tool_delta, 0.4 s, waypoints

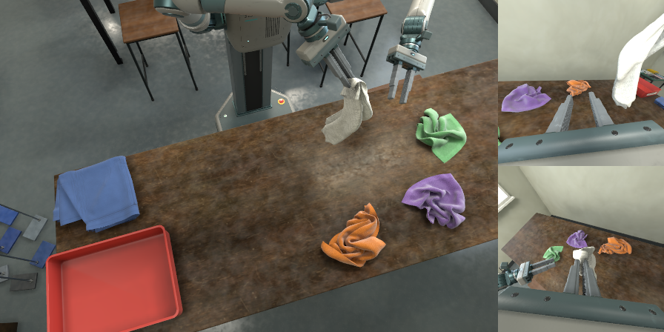R 245 719 567, 60 74 -29, -72 34 -61, 8. L 479 944 665, -26 34 -90, -91 -40 11, 40. Base. Camera 1238, -4 91 40, 100 4 0

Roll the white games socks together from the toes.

R523491486507504534499 L500500500 B500500500
